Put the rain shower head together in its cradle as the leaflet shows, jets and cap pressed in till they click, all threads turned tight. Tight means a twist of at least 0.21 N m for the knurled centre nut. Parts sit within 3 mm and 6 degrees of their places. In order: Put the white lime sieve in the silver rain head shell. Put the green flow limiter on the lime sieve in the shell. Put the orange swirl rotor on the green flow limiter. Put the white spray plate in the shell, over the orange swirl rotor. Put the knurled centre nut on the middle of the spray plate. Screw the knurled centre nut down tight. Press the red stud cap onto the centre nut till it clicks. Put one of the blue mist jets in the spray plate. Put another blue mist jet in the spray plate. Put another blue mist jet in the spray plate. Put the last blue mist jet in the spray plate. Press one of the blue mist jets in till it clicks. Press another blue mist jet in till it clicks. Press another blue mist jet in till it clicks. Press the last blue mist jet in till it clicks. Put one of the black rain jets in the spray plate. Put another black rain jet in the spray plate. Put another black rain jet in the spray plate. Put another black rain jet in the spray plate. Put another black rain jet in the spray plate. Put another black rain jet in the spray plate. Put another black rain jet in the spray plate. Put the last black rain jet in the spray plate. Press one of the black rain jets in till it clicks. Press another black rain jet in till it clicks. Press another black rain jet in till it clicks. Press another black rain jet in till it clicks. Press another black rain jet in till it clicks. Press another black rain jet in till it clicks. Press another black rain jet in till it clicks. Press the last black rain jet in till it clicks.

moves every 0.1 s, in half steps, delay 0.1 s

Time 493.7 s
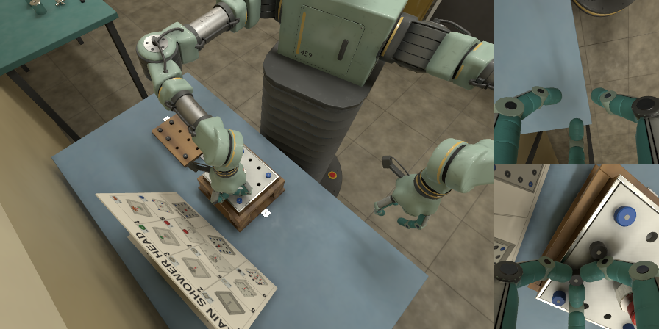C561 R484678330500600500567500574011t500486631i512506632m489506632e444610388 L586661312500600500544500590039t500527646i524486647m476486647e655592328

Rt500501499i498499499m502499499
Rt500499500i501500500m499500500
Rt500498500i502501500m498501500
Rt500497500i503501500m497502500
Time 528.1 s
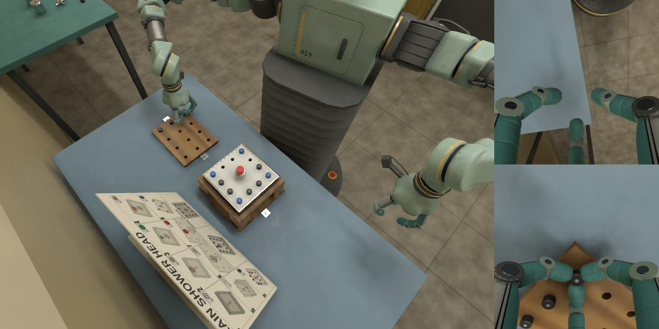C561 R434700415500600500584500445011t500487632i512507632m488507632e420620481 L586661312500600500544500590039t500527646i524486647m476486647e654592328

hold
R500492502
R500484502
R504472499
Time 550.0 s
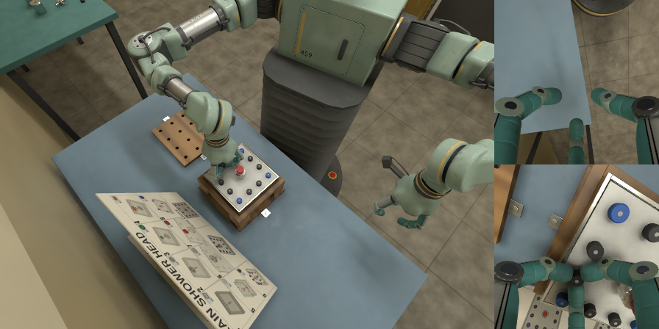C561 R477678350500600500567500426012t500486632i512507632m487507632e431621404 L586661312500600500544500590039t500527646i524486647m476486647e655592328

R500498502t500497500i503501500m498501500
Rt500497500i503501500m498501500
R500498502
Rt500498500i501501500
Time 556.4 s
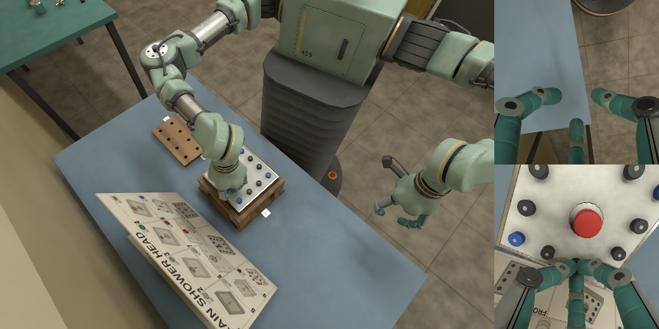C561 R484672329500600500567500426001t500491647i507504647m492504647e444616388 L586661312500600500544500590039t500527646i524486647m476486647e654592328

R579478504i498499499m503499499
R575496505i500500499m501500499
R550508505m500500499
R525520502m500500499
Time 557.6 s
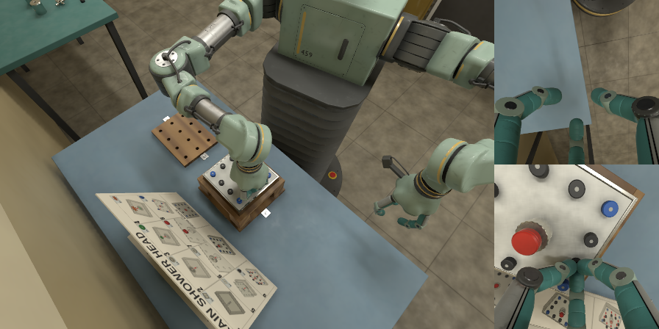C561 R498672329500600500567500426001t500491647i508504647m493504647e450617382 L586661312500600500544500590039t500527646i524486647m476486647e654592328

R537478543m500499500
R537492543m501500498
R526506531
R514518517
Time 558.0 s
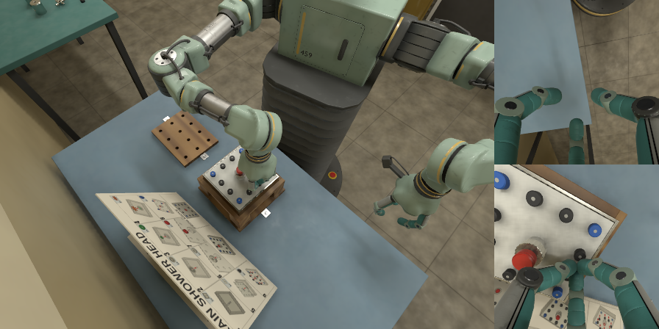C561 R503669335500600500567500426001t500492647i508504647m493504648e450616382 L587661312500600500544500590039t500527646i524486647m476486647e655592328

R506524507
R501528504
R499522504m501499499
R499520504i498499500m502499499
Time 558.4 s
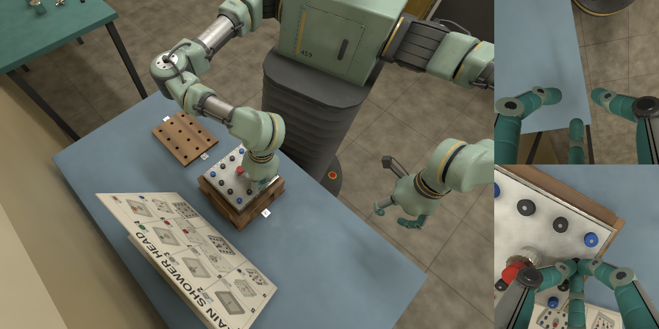C561 R504672336500600500567500426001t500492647i508504647m492504647e451618382 L586661312500600500544500590039t500527646i524486647m476486647e654592328

R499506506m502498498
R499484506i497498500m503498498
R500472527i496497499m504497497
R499470560m506496497
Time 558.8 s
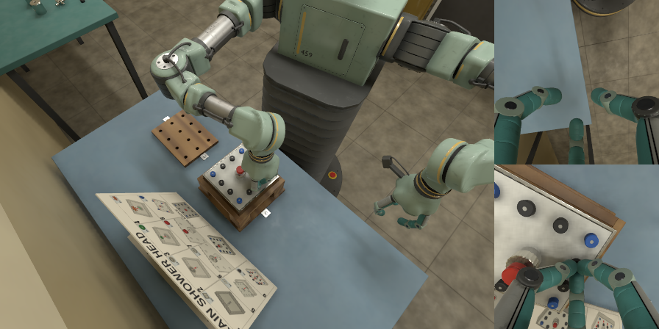C561 R504672336500600500567500426001t500492647i507505647m491505647e451618382 L587661312500600500544500590039t500527646i524486647m476486647e654592328

R499480582i499499499m503498499
R498496579i500500499m501500500
R498510554
R500520527
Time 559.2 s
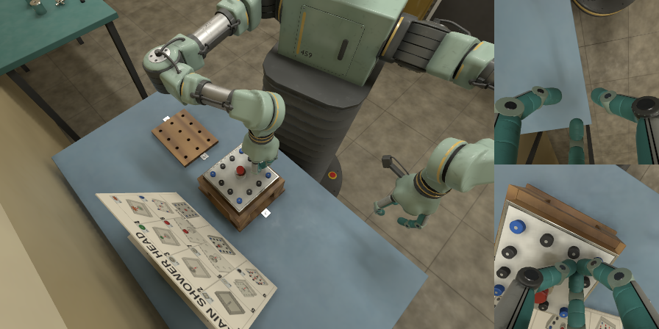C561 R504669348500600500567500426001t500491647i507504647m493504646e446617386 L586661312500600500544500590039t500527646i524486647m476486647e655592328

R500526510
R501528504m501500500
R499522502
R499520506m500501501
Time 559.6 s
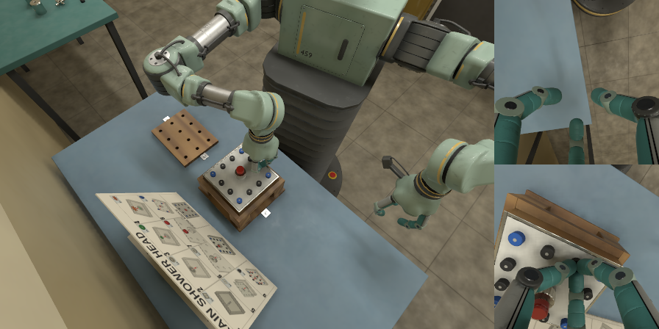C561 R504672349500600500567500426001t500491647i508504647m493503646e445620387 L586661312500600500544500590039t500527646i524486647m476486647e655592328

R499508506i498500499m499502502
R499490504t500502499i497500499m499502503
R489478515i496500499m500502503
R472474531i498499499
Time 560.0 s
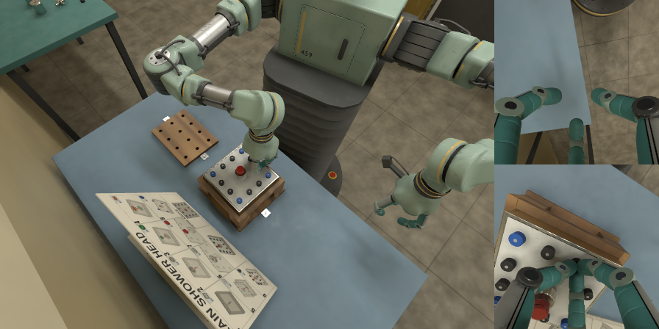C561 R504672350500600500567500426001t500492647i507505647m493504647e445620387 L586661312500600500544500590039t500527646i524486647m476486647e654592328

R460478542t500501500i500499500m501500500
R462492542t500499500m501499498
R474500531t500499500
R486504518
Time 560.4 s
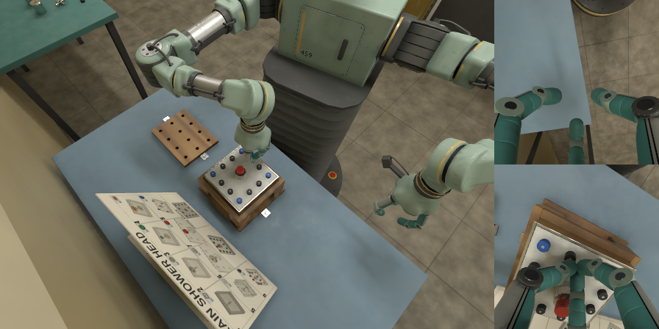C561 R499669355500600500567500426001t500492647i507504647m493505648e440618392 L586661312500600500544500590039t500527646i524486647m476486647e655592328

Rt500501500
Rt500501500
R500498502
hold
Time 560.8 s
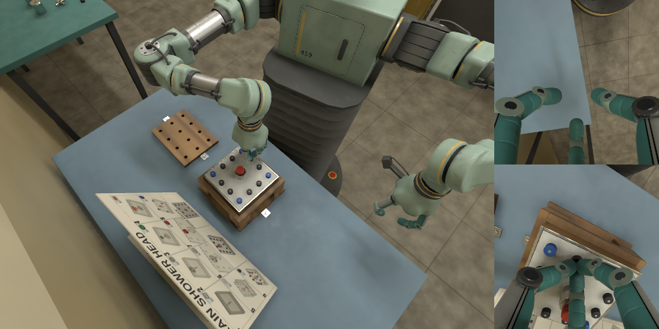C561 R498670357500600500567500426001t500491647i507504647m492505647e438619394 L586661312500600500544500590039t500527646i524486647m476486647e655592328

hold
R499506502
R499516502
R500526502
R500526502
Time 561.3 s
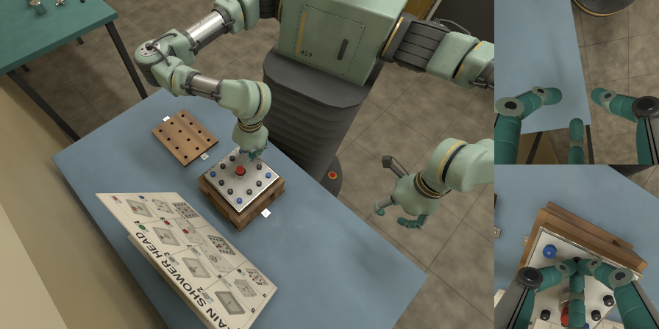C561 R498672356500600500567500426001t500491647i508504647m492505647e438620394 L586661312500600500544500590039t500527646i524486647m476486647e655592328

R499520504m501499499
R499516504i498500499m502498499
R497496505t500501500i497500499m503497499
R491476504i497499499m504497499
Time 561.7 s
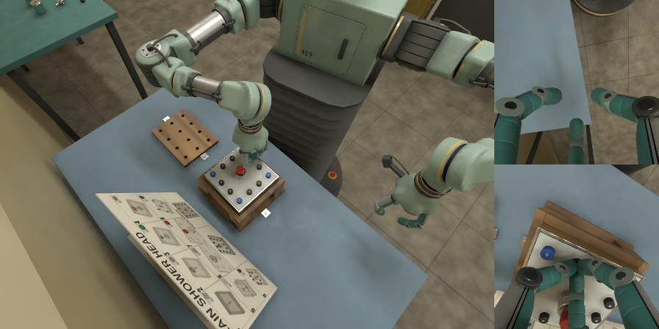C561 R498672356500600499567499426002t500492647i508504647m492505647e438621394 L587661312500600500544500590039t500527646i524486647m476486647e654592328

R460470503t500502500i496499498m505496498
R429474504t500501500
R421490506i499499499m501499499
R435504505t500500499i500499500m500500499
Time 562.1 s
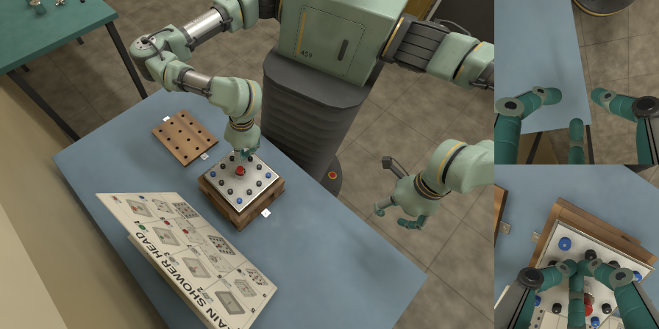C561 R491669356500600500567500426000t500492647i507504646m493504647e435618397 L586661312500600500544500590039t500527646i524486647m476486647e654592328

R462514505
R484522502
R496526501i499500500m501500500
R500526502
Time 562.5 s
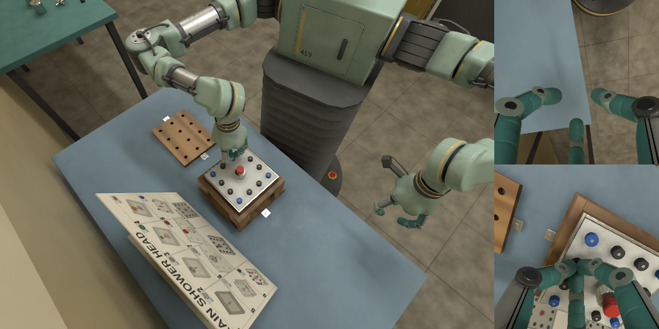C561 R484671357500600500567500426001t500491647i508504647m492504647e431618403 L586661312500600500544500590039t500527646i524486647m476486647e655592328

Rt500501500
R499516506i497500499m500502502
R499498506t500502500m500503503
R499482504t500503499i495501498m500504503
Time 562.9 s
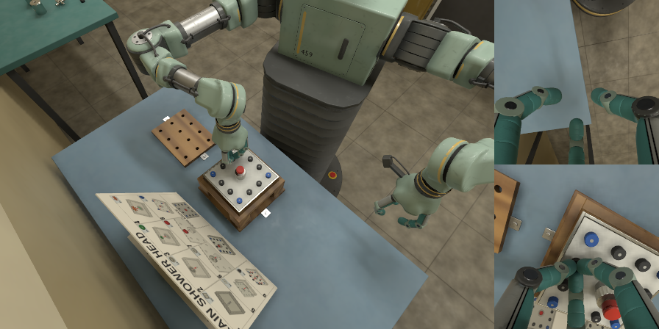C561 R484672356500600499567499426001t500491647i508504647m493503646e431619403 L587661312500600500544500590039t500527646i524486647m476486647e655592328

R499480504i494500498m499505503
Rt500501500i497499499
Ri500499500m501499499
Rt500499500m501497498
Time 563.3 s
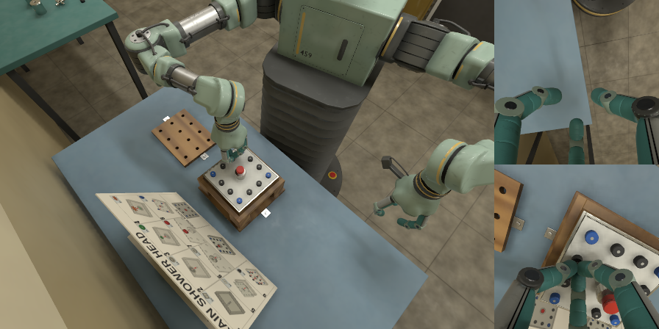C561 R484670356500600500567500426002t500492647i506505647m492508649e431617403 L586661312500600500544500590039t500527646i524486647m476486647e655592328

Ri501499500
hold
R499490502t500492495i515508489m486507488
R499474502t500476492i523513494m475514493
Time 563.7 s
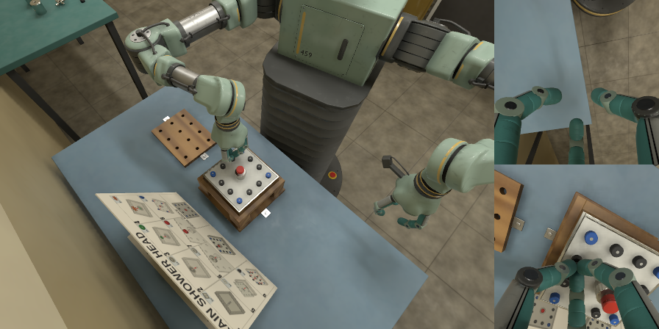C561 R484670357500600500567500426001t500491647i507505647m492505648e431617403 L586661312500600500544500590039t500527646i524486647m476486647e655592328

R498458509498492500500t500467500i529516501m472516500
R494446518500474500500
R487440532500450500500
R481438541500428500500
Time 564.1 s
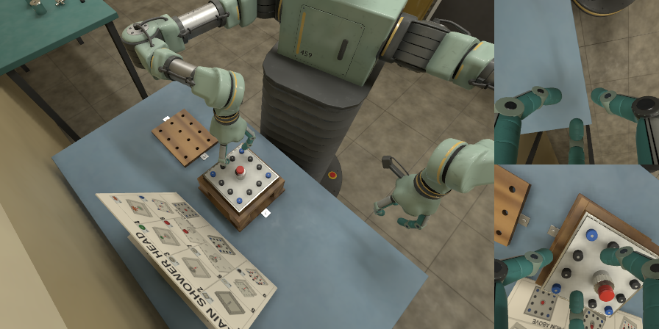C561 R484665357500600500570500429061t500461645i533519645m467519644e431613403 L586661312500600500544500590039t500527646i524486647m476486647e655592328

R478440548500416500500i501501500
R477444552500410500500
R480454548500418500500
R483466541500430500500
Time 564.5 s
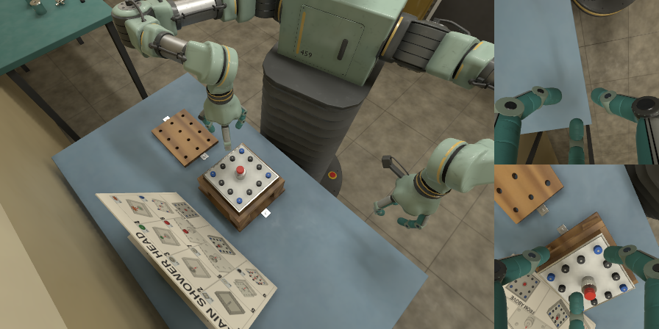C561 R480654365500600500596500473069t500457646i537521646m463521645e427604409 L586661312500600500544500590039t500527646i524486647m476486647e655592328

R488478527500452500500
R493488516500474500500
hold
hold
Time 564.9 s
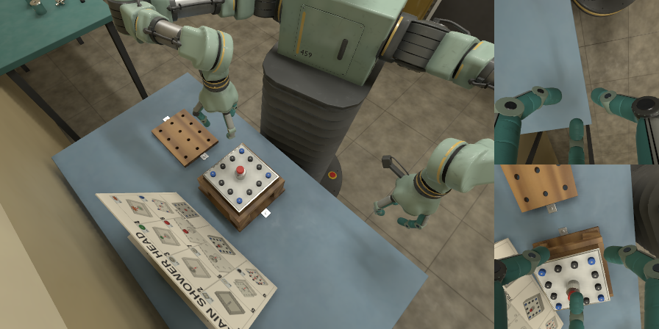C561 R478651369500600500600500500069t500457646i537521646m463521645e425599415 L586661312500600500544500590039t500527646i524486647m476486647e655592328

hold
hold
hold
hold
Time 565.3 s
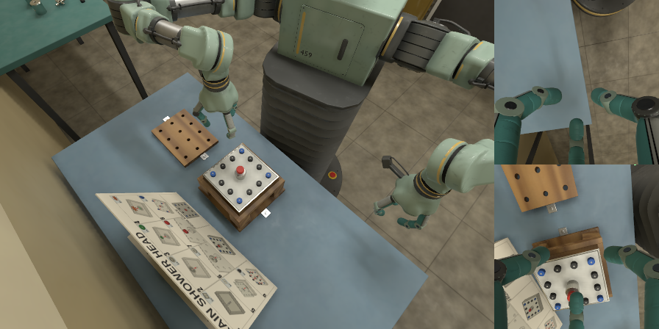C561 R478651369500600500600500500069t500457646i537521646m463521645e425599415 L586661312500600500544500590039t500527646i524486647m476486647e655592328

hold
hold
hold
hold
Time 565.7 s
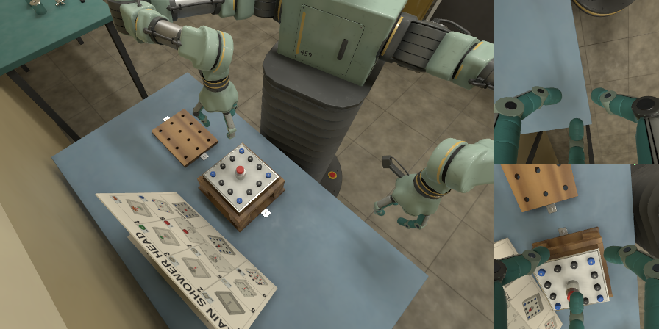C561 R478651370500600500600500500069t500457646i537521646m463521645e425599415 L586661312500600500544500590039t500527646i524486647m476486647e655592328

done
